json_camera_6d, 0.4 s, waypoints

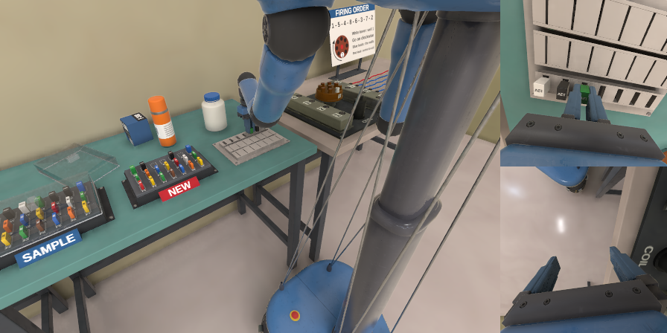R 670 -208 1163, 6 80 60, -74 -36 56, 94. L 0 -173 1198, 6 80 60, -82 38 -43, 15. Base. Camera 614, -6 -80 -60
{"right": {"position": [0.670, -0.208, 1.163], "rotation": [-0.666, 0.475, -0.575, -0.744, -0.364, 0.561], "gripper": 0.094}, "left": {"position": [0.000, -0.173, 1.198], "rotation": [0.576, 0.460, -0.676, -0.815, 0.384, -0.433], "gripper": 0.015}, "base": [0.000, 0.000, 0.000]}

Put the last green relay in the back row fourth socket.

{"right": {"position": [0.670, -0.208, 1.163], "rotation": [-0.666, 0.475, -0.575, -0.744, -0.364, 0.560], "gripper": 0.094}, "left": {"position": [-0.008, -0.201, 1.172], "rotation": [0.575, 0.461, -0.675, -0.816, 0.384, -0.433], "gripper": 0.000}, "base": [0.000, 0.000, 0.000]}
